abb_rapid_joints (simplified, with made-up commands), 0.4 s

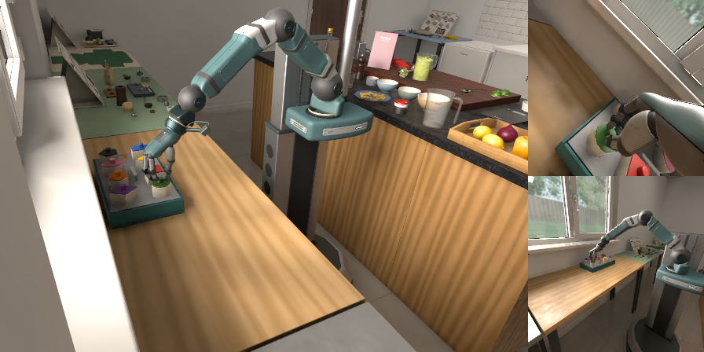R joints 77 44 82 15 2, 227 -670 104, 3 -3 -100, 19 -98 3, 8, tips 15 35 124, 24 58 125, 7 58 125. Torso joints 635. Base. Camera 1183 -870 643, -76 43 -48, 46 89 5
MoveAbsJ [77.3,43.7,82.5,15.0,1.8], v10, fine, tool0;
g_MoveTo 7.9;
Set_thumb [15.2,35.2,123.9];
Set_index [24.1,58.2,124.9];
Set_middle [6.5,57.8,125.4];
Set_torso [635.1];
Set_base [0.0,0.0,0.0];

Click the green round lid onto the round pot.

MoveAbsJ [77.4,42.8,82.4,15.8,1.8], v30, fine, tool0;
g_MoveTo 0.0;
Set_thumb [14.9,42.7,121.7];
Set_index [23.0,56.1,124.2];
Set_middle [6.3,53.1,123.6];
Set_base [0.1,0.0,0.0];
